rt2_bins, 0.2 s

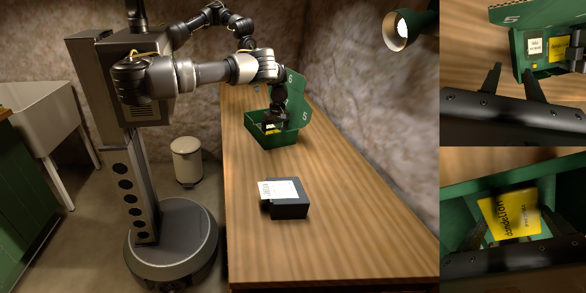R 570 31 29, 0 0 -100, -97 -22 0, 97. L 521 239 181, 24 -20 -95, -13 -98 17, 40. Base. Camera 248 -874 598, 6 82 -56, 100 -9 -2

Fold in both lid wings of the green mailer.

0 128 128 163 128 128 128 30 140 131 148 143 130 68 169 128 128 128
